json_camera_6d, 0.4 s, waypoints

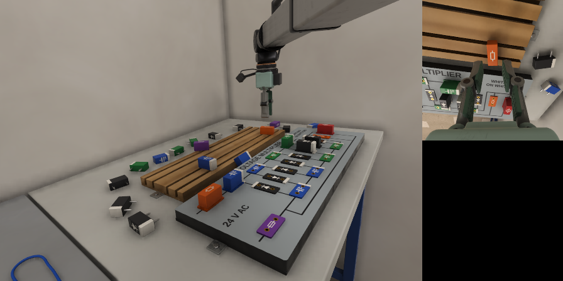R 191 -98 802, 8 95 30, 48 -30 83, 30. Base. Camera 256, -9 -95 -30
{"arm": {"position": [0.191, -0.098, 0.802], "rotation": [-0.876, -0.071, 0.478, 0.476, -0.299, 0.827], "gripper": 0.030}, "base": [0.000, 0.000, 0.000]}

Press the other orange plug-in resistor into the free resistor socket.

{"arm": {"position": [0.192, -0.087, 0.805], "rotation": [-0.875, -0.071, 0.478, 0.476, -0.296, 0.828], "gripper": 0.030}, "base": [0.000, 0.000, 0.000]}
